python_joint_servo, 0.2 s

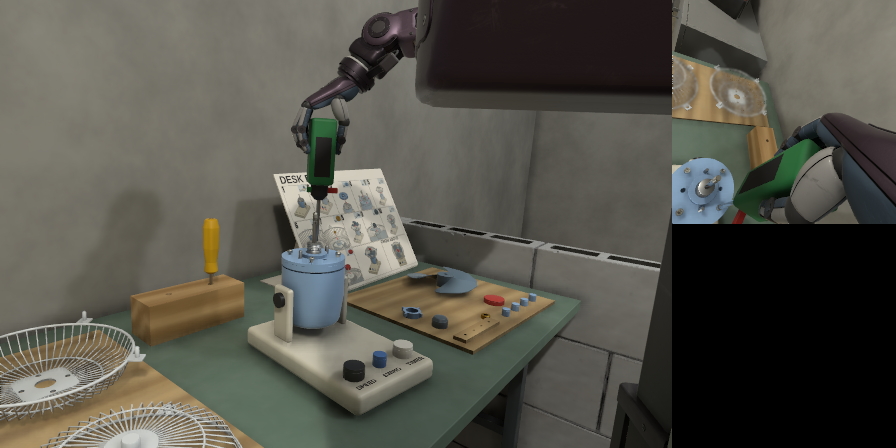R joints 79 118 -89 109 114 -48 -38, 287 -478 338, 1 0 -100, 95 32 1, 36, tips 10 13 104, 19 61 105, 4 62 105, -11 63 102, -24 58 92. Torso joints 784. Base. Camera 112 260 363, 19 -96 -20, -98 -20 4
arm.servo_j([1.381, 2.066, -1.552, 1.900, 1.997, -0.843, -0.668])
arm.gripper.move(0.036)
arm.move_thumb(0.010, 0.013, 0.104)
arm.move_index(0.019, 0.061, 0.105)
arm.move_middle(0.004, 0.062, 0.105)
arm.move_ring(-0.011, 0.063, 0.102)
arm.move_little(-0.024, 0.058, 0.092)
torso.move(0.784)
base.move(0.000, 0.000, 0.000)

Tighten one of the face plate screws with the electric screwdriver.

arm.servo_j([1.380, 2.063, -1.559, 1.892, 1.998, -0.840, -0.669])
arm.gripper.move(0.021)
arm.move_thumb(0.015, 0.048, 0.092)
arm.move_index(0.017, 0.044, 0.100)
arm.move_middle(0.003, 0.052, 0.102)
arm.move_ring(-0.010, 0.057, 0.101)
arm.move_little(-0.023, 0.058, 0.092)
